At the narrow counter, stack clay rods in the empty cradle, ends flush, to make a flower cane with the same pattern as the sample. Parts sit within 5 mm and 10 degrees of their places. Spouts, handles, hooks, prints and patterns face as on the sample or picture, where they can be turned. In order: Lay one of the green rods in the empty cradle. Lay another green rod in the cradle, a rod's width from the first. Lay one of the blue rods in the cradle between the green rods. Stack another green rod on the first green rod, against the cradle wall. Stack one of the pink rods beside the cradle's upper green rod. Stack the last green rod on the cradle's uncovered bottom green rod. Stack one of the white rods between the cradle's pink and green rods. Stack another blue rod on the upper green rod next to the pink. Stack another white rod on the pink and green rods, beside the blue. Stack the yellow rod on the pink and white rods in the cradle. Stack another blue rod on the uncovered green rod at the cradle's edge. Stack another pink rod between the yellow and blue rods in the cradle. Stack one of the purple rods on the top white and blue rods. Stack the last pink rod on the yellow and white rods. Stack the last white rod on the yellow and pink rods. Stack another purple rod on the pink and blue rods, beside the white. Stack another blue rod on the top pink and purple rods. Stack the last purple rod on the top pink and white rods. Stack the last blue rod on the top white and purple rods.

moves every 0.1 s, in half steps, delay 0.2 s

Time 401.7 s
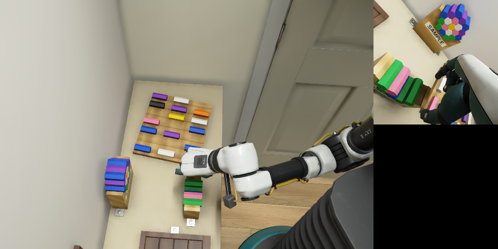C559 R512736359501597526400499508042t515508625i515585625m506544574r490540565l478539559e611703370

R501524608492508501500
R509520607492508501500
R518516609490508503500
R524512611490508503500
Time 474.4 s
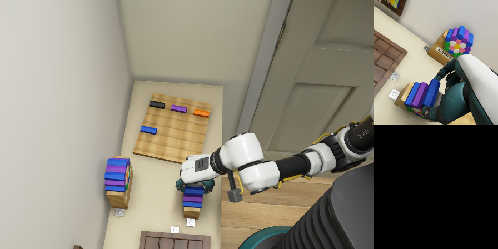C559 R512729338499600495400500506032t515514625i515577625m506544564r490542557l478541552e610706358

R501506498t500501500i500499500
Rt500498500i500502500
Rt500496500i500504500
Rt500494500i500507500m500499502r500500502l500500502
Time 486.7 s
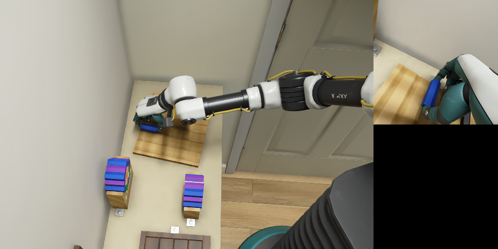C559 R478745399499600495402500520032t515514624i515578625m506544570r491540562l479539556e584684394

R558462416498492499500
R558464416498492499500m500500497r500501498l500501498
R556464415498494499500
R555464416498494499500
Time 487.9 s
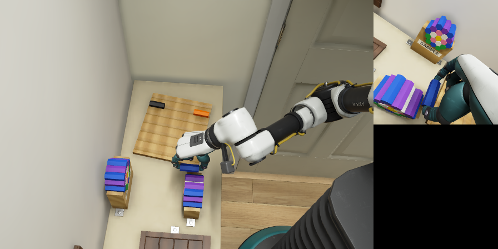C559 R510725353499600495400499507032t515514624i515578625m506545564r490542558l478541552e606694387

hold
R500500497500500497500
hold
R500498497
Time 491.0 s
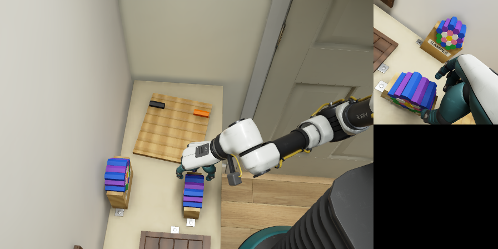C559 R513725348500600495400500506041t515508624i515585626m506543574r490541564l478539559e609699378

R542460461t501486498i501514498r500500501
R533476470500500500500
R516488482i500503499
Rt500499500
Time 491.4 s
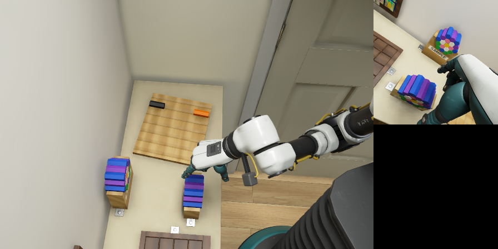C559 R521715341500600495400500506069t515489623i515604624m506544574r490541565l479539559e612704365

hold
hold
hold
R501498496
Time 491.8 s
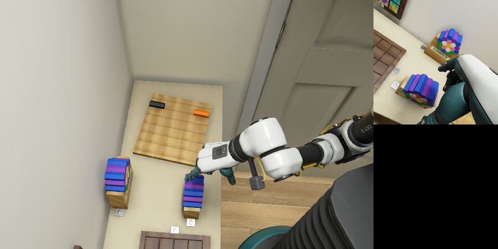C559 R522714340500600494400500506072t515488623i515606624m506544574r490541565l479539559e613705364

hold
hold
hold
hold
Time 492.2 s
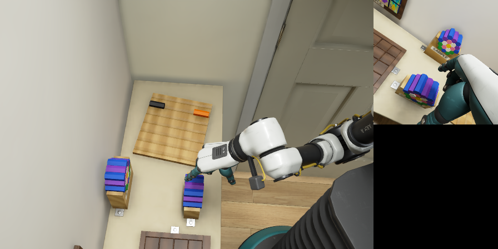C559 R522715340500600494400500506072t515488623i515606624m506544574r490541565l479539559e613705363

hold
hold
hold
hold
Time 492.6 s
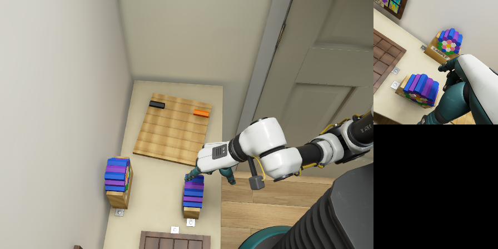C559 R522715340500600494400500506072t515488623i515606624m506544574r490541565l479539559e613705363

hold
hold
hold
hold
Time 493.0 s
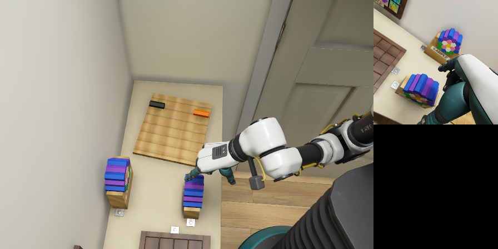C559 R522715340500600494400500506072t515488623i515606624m506544574r490541565l479539559e613705363

done
